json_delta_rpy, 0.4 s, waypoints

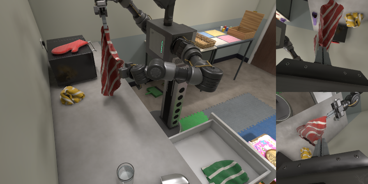R 528 75 1445, 8 53 -84, 24 81 53, 2. L 501 260 1263, 6 -93 -37, 100 5 2, 2. Camera 766 1016 1739, -33 -70 -63, -90 43 0

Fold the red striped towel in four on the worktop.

{"right": {"position": {"x": 16.2, "y": -5.6, "z": -9.1}, "rotation": {"roll": 3.8, "pitch": 9.5, "yaw": -13.2}, "grip": 0.00}, "left": {"position": {"x": 22.0, "y": 24.2, "z": 37.3}, "rotation": {"roll": 6.3, "pitch": -0.7, "yaw": 1.6}, "grip": 0.00}}
